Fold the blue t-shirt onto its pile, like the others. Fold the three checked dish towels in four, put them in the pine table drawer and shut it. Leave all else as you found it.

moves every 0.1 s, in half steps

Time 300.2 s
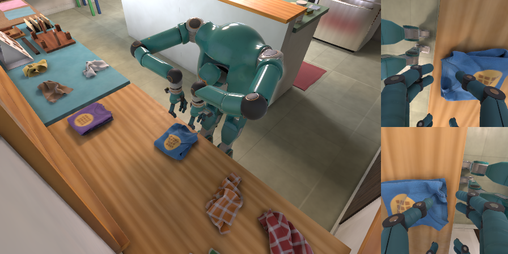C547 R479719475502600497564501577040t500471645i512528647m488528647e430658533 L505719453498600502436500423039t500528646i512473647m488473647e553637399

R482484479 L482484479
R495494493i500501500m500501500
hold
L500500500
R499502497t500499500 L498502499
R494514490 L489512494502500501500
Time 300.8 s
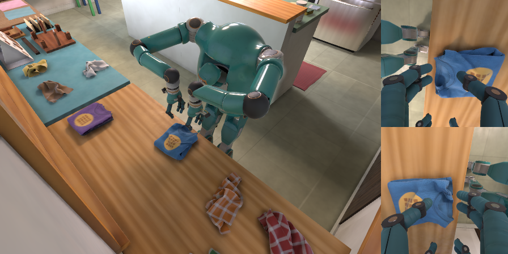C547 R477716472502600497564501577042t500470645i512529647m488529647e430657532 L503717450498600502437500423042t500530646i512471647m488471647e554636399

R489526483498498499500i500501500m500501500 L481524490i500499500m500499500
R490530481 L477530488502500501500
R489530483 L478530490t500501500
R492532486499500497500 L486530492501500503500
R495532493 L489532494
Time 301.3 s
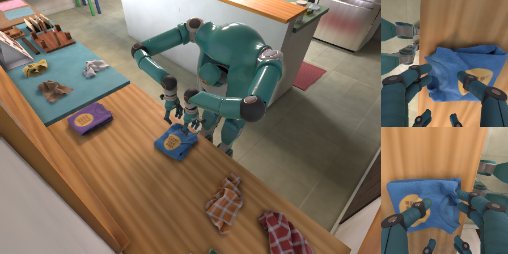C547 R474724468503600497563501577043t500469645i512530647m488530647e431661532 L498724448497600504437501423043t500531646i512470647m488470647e552641399

R496532495 L493532496
R497532496 L496534498
R499534497 L499534497e496516503
R498532499 L500532500502500501500e496514503
R500520500 L500520500
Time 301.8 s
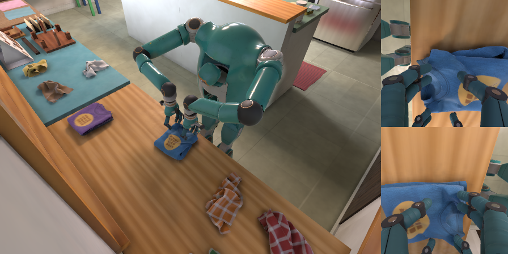C547 R473733467504600496563500577043t500469645i512530647m488530647e432666532 L497733447496600504436501423043t500531646i512470647m488470647e551646400

hold
hold
hold
R500508500 L500508500
R500514500 L499514497
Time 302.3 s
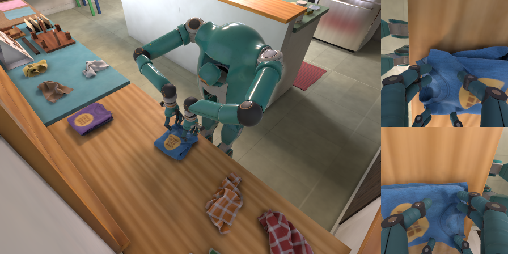C547 R473735467504600496563501577043t500469645i512530647m488530647e432667532 L497735447496600504436501423043t500531646i512470647m488470647e551647400

R500518500 L499518497
R500516500 L499518497
R500518500 L500518500
R500516500 L500516500
R500510500 L501510498
